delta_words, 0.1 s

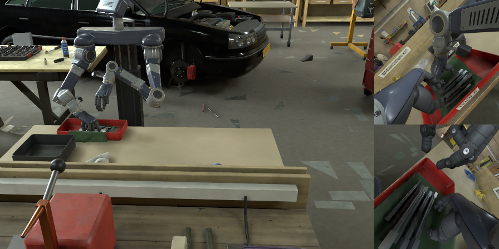R -539 904 1814, -1 100 -9, 99 0 -17, 51, tips 15 14 124, 23 80 126, 6 80 125, -11 40 66, -22 39 60. L -488 793 1913, -2 100 -8, 29 8 95, 23, tips 15 -28 124, 24 -65 125, 6 -66 125, -10 -40 66, -21 -39 59. Base. Camera 1744, 0 43 90, 100 1 0

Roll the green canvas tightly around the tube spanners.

R up 3 near 2 tipaway 0 open 6t501497500i500505500m500502500r500500500l500500500 L right 6 cw 4 open 1t500500500i500499500m500499500r500500500l500500499
